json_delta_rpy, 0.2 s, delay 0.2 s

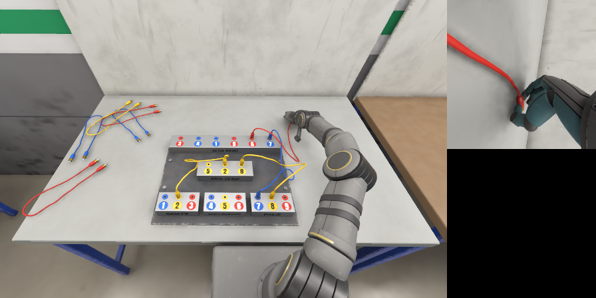R 731 -171 2, 44 -49 -75, 75 66 0, 4, tips 15 26 90, 16 48 91, 5 37 61. Base. Head 0 50. Camera 17 158 651, 64 0 -77, 0 -100 0

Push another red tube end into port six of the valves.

{"arm": {"grip": 0.00, "thumb": {"thumb_x": 0.0, "thumb_y": 0.9, "thumb_z": -0.6}, "index": {"index_x": 0.0, "index_y": -1.5, "index_z": -0.8}, "middle": {"middle_x": 0.0, "middle_y": 0.1, "middle_z": -1.2}}}
